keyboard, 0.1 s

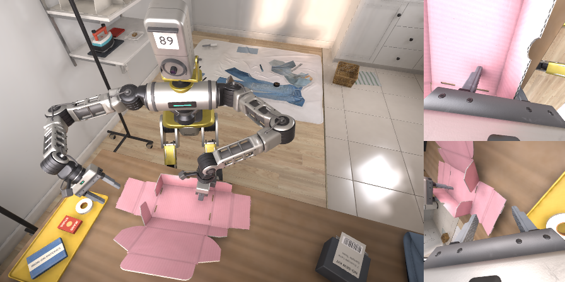R -388 762 391, 61 78 -12, -73 49 -48, 74. L -42 835 437, -13 99 2, 14 0 99, 53. Base. Camera 850, 0 76 65, 100 0 0

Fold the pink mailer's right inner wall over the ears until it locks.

R> r1 w4 i2 e2 j2 x3
